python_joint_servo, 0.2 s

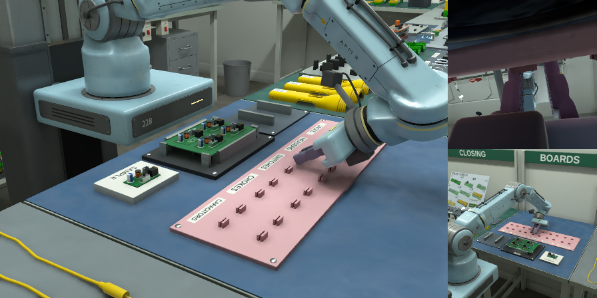R joints 7 71 -2 57 -57 137 -59, 569 -89 18, -83 1 -56, -1 -100 0, 21. Torso joints 491. Base. Camera 841 -764 319, -50 78 -38, 84 54 0
arm.servo_j([0.118, 1.234, -0.036, 0.999, -0.994, 2.396, -1.031])
arm.gripper.move(0.021)
torso.move(0.491)
base.move(0.000, 0.000, 0.000)

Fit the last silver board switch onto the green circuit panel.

arm.servo_j([0.125, 1.181, -0.017, 1.074, -0.893, 2.229, -0.902])
